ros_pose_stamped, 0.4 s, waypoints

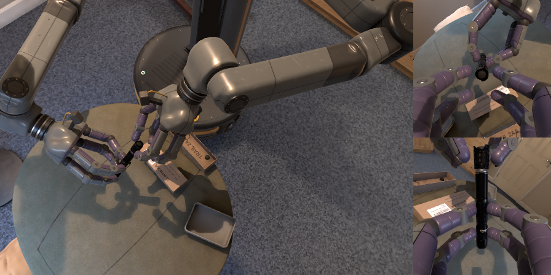R 647 294 101, -31 88 -37, 74 46 48, 11, tips 22 -15 175, 22 15 175, -22 16 175, -22 -18 175. L 572 324 168, 59 -14 -79, -53 -81 -25, 31, tips 22 25 176, 22 -25 176, -22 -25 175, -22 25 176. Camera 731 563 894, -35 -19 -92, -67 74 10
right_pose: {position: {x: 0.6470, y: 0.2935, z: 0.1007}, orientation: {x: -0.279, y: -0.780, z: -0.436, w: 0.352}}
right_gripper: {position: 0.0114}
right_thumb: {thumb_x: 0.0219, thumb_y: -0.0154, thumb_z: 0.1754}
right_index: {index_x: 0.0221, index_y: 0.0153, index_z: 0.1747}
right_middle: {middle_x: -0.0221, middle_y: 0.0158, middle_z: 0.1748}
right_ring: {ring_x: -0.0221, ring_y: -0.0180, ring_z: 0.1750}
left_pose: {position: {x: 0.5719, y: 0.3244, z: 0.1684}, orientation: {x: -0.897, y: 0.305, z: -0.319, w: 0.029}}
left_gripper: {position: 0.0307}
left_thumb: {thumb_x: 0.0218, thumb_y: 0.0250, thumb_z: 0.1757}
left_index: {index_x: 0.0221, index_y: -0.0250, index_z: 0.1758}
left_middle: {middle_x: -0.0221, middle_y: -0.0247, middle_z: 0.1754}
left_ring: {ring_x: -0.0221, ring_y: 0.0247, ring_z: 0.1759}

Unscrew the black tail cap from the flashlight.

right_pose: {position: {x: 0.6470, y: 0.2934, z: 0.1009}, orientation: {x: -0.279, y: -0.780, z: -0.436, w: 0.352}}
right_gripper: {position: 0.0001}
right_thumb: {thumb_x: 0.0217, thumb_y: 0.0095, thumb_z: 0.1634}
right_index: {index_x: 0.0231, index_y: -0.0199, index_z: 0.1546}
right_middle: {middle_x: -0.0211, middle_y: -0.0222, middle_z: 0.1528}
right_ring: {ring_x: -0.0211, ring_y: 0.0171, ring_z: 0.1570}
left_pose: {position: {x: 0.5840, y: 0.3333, z: 0.1751}, orientation: {x: -0.716, y: 0.621, z: -0.283, w: 0.149}}
left_gripper: {position: 0.0311}
left_thumb: {thumb_x: 0.0218, thumb_y: 0.0258, thumb_z: 0.1754}
left_index: {index_x: 0.0221, index_y: -0.0246, index_z: 0.1762}
left_middle: {middle_x: -0.0221, middle_y: -0.0251, middle_z: 0.1755}
left_ring: {ring_x: -0.0221, ring_y: 0.0249, ring_z: 0.1760}
